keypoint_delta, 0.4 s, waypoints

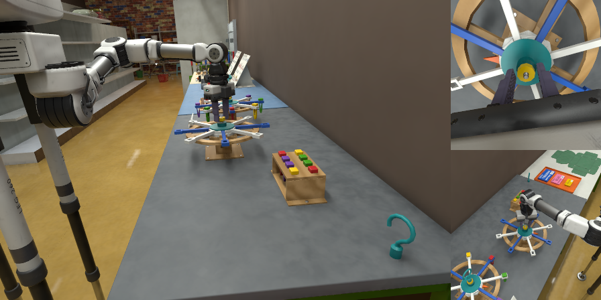R -31 262 1009, 0 100 1, 71 -1 70, 36. Base. Camera 402, -2 36 93, 100 6 0

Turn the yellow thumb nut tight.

R500499500528500523473501476 B500500500
